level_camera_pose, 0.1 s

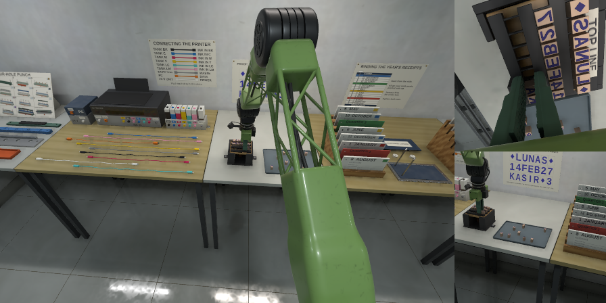R 92 710 865, 0 100 0, 8 0 100, 13. Base. Camera 794, 0 64 77, 100 0 0
R523678466500600500508500600013 B500500500

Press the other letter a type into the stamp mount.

R523677466500600500508500600000
